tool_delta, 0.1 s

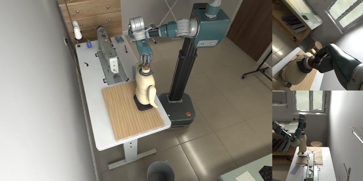R 63 683 773, -4 99 -10, 48 -7 -87, 18, tips 15 30 125, 21 64 127, 4 61 126, -13 55 122, -28 56 109. Base. Camera 1102, 1 78 63, 100 -1 0

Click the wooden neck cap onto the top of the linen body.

R501500505500500500485t502523492i499483494m500496499r500500500l500500500 B500500500
